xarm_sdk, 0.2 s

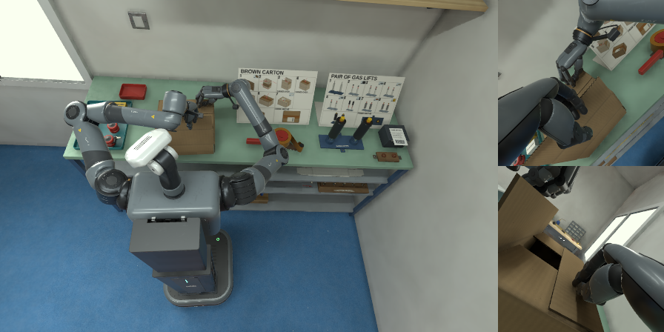R 584 -55 1047, 4 50 -86, 4 86 50, 0, tips 15 48 120, 24 52 125, 6 54 126, -13 47 121. L 405 -26 1134, -11 4 -99, -97 21 12, 22, tips 17 -27 124, 25 -66 125, 6 -67 125, -14 -67 121. Base. Camera -324 -155 2044, 49 -10 -86, -6 -100 8
right.set_servo_cartesian([583.8, -55.0, 1047.1, 149.7, 0.9, 177.0])
right.set_gripper_position(0)
right.move_thumb(14.5, 47.8, 120.5)
right.move_index(23.9, 52.4, 125.4)
right.move_middle(5.6, 54.0, 126.4)
right.move_ring(-12.6, 47.3, 121.2)
left.set_servo_cartesian([405.3, -25.7, 1133.7, 173.3, 0.8, -102.5])
left.set_gripper_position(198)
left.move_thumb(17.2, -27.5, 123.8)
left.move_index(25.2, -66.0, 124.6)
left.move_middle(5.6, -66.6, 124.8)
left.move_ring(-14.4, -66.9, 120.7)
base.move(0.0, 0.0, 0.0)

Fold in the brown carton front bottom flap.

right.set_servo_cartesian([585.1, -55.1, 1043.1, 150.0, 0.6, 177.0])
right.move_thumb(17.3, 45.2, 121.9)
right.move_index(23.9, 47.6, 123.8)
right.move_middle(5.6, 47.7, 123.5)
right.move_ring(-12.9, 47.2, 121.2)
left.set_servo_cartesian([417.0, -25.2, 1121.0, 173.3, 0.8, -102.4])
left.set_gripper_position(199)
left.move_thumb(17.3, -27.1, 123.8)
left.move_index(24.9, -66.2, 124.7)
left.move_middle(5.6, -66.8, 124.8)
left.move_ring(-14.8, -67.1, 120.7)
